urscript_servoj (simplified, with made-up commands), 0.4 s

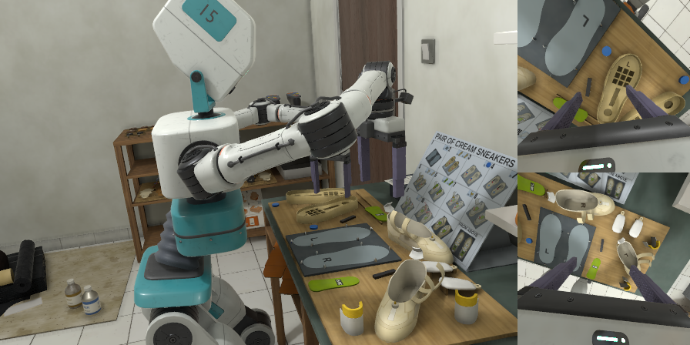R joints 114 39 -94 93 -71 100 -137, 468 -192 273, 0 0 -100, 20 -98 0, 128. L joints 92 49 -93 104 91 -88 -79, 459 229 113, 0 0 -100, -73 68 0, 106. Torso joints 257. Base. Camera 83 -1161 635, 9 95 -29, 99 -12 -10
right: servoj([1.9908, 0.6843, -1.6453, 1.6193, -1.2328, 1.7422, -2.3917])
right: rq_move(0)
left: servoj([1.6037, 0.8575, -1.6148, 1.8092, 1.5884, -1.5445, -1.3735])
left: rq_move(44)
set_torso([0.257])
set_base([0.000, 0.000, 0.0000])

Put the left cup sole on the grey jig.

right: servoj([1.9917, 0.6837, -1.6451, 1.6182, -1.2323, 1.7437, -2.3919])
left: servoj([1.5672, 0.9480, -1.6705, 1.7770, 1.5519, -1.4698, -1.9353])
set_base([0.000, 0.000, -0.0001])
